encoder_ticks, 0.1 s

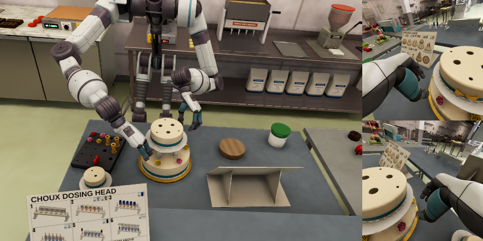R joints 87 25 -77 72 87 -46 3, 821 58 170, -22 27 -94, 76 66 1, 38, tips 21 29 154, 30 87 154, 6 87 154. L joints 27 24 -19 128 -9 -101 84, 611 240 170, 30 -17 -94, -53 -85 -1, 37, tips 22 -29 154, 30 -87 155, 6 -87 154. Torso joints 495. Base. Camera 1684 205 1021, -79 1 -61, -5 100 8
3033,2333,1172,2870,3038,1519,2086,38,21,29,154,30,87,154,6,87,154,2356,2326,1837,3501,1941,903,3007,37,22,-29,154,30,-87,155,6,-87,154,495,0,0,2048

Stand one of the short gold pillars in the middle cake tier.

3040,2342,1171,2889,3024,1517,2110,33,21,34,153,30,84,154,6,84,154,2364,2324,1839,3509,1944,889,3000,37,22,-29,154,30,-87,155,6,-86,154,495,0,0,2048
